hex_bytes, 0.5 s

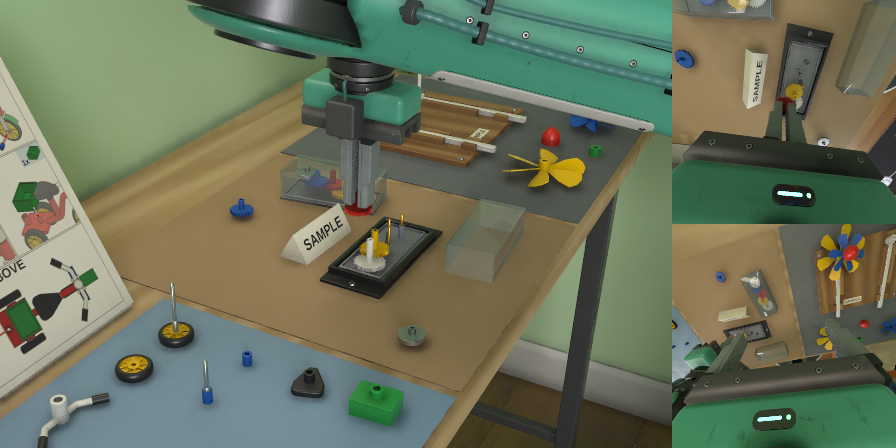R 50 264 1055, 0 100 0, 55 0 83, 110. L 28 421 860, 0 100 0, 87 0 -49, 6. Camera 503, 0 47 88, 100 -1 0

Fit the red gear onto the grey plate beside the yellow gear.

80080080080080080000090091888E800800800F19
